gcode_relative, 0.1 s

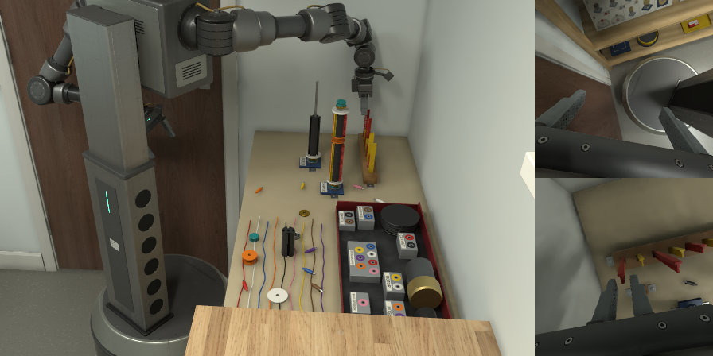R 668 -384 909, 5 -7 -100, -80 -61 1, 20. L 134 105 808, 30 -34 -89, -95 -18 -25, 110. Base. Camera -1005 -1365 1814, 64 55 -53, 66 -76 1

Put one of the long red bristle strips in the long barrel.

T1 G91 G1 X0.2 Y-0.2 Z-0.3
